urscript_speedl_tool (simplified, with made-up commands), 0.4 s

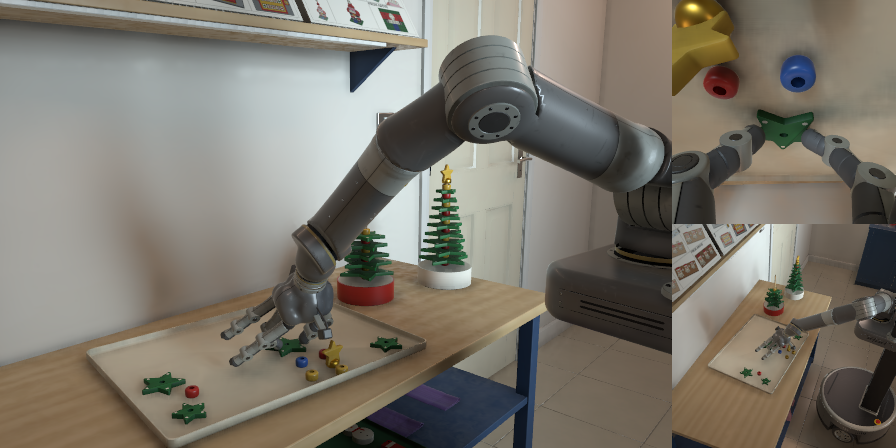R -96 447 1068, -25 83 50, -89 1 -45, 35, tips 0 -31 176, 30 124 157, 0 28 178, -30 125 156. Base. Camera 482, 0 20 98, 100 1 0

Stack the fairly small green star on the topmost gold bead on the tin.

speedl(in_tool([0.006, 0.000, 0.009, 0.00, 0.00, 0.00]), a=5)
rq_move(217)
set_thumb([0.000, 0.017, 0.000])
set_index([0.000, 0.000, 0.000])
set_middle([0.000, -0.002, 0.000])
set_ring([0.000, 0.000, 0.000])
set_base([0.000, 0.000, 0.000])
